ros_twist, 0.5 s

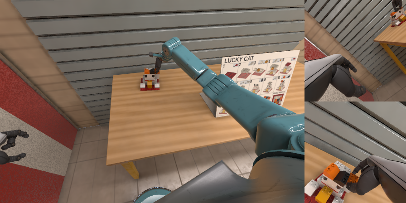R 725 -323 105, 10 19 -98, 91 -42 1, 14, tips 17 27 124, 21 67 126, 7 45 64. L 494 321 114, 33 -7 -94, -92 19 -34, 32, tips 16 -15 124, 15 -79 126, 6 -44 74. Base. Head -25 49. Camera 175 -33 510, 60 -28 -75, -42 -91 0

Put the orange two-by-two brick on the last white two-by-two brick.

right_twist: {linear: {x: 0.002, y: 0.001, z: 0.007}, angular: {x: 0.00, y: 0.00, z: 0.00}}
right_gripper: {position: 0.001}
right_thumb: {thumb_x: 0.000, thumb_y: 0.000, thumb_z: 0.000}
right_index: {index_x: 0.000, index_y: 0.000, index_z: 0.000}
right_middle: {middle_x: 0.000, middle_y: 0.000, middle_z: 0.000}
left_twist: {linear: {x: 0.000, y: 0.000, z: 0.000}, angular: {x: 0.00, y: 0.00, z: 0.00}}
left_gripper: {position: 0.032}
left_thumb: {thumb_x: 0.000, thumb_y: 0.000, thumb_z: 0.000}
left_index: {index_x: 0.000, index_y: 0.000, index_z: 0.000}
left_middle: {middle_x: 0.000, middle_y: 0.000, middle_z: 0.000}
cmd_vel: {linear: {x: 0.000, y: 0.000}, angular: {z: 0.000}}
head: {pan: 0.00, tilt: 0.00}
